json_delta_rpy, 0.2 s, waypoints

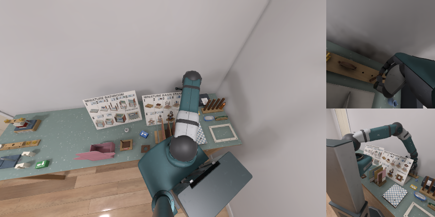R 516 -426 67, -24 23 -94, 67 -66 -33, 0, tips 18 35 105, 19 56 107, 7 43 69. Base. Head -32 56. Camera 0 135 948, 47 -30 -83, -53 -85 0

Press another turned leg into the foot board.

{"arm": {"position": {"x": -0.1, "y": 0.1, "z": -0.4}, "rotation": {"roll": 0.0, "pitch": 0.1, "yaw": 0.0}, "thumb": {"thumb_x": 0.0, "thumb_y": 0.5, "thumb_z": -0.3}, "index": {"index_x": -0.2, "index_y": -1.2, "index_z": -0.6}, "middle": {"middle_x": -0.1, "middle_y": 0.7, "middle_z": 0.4}}, "base": {"forward": 0.2, "left": 0.0, "turn_left": 0.0}}
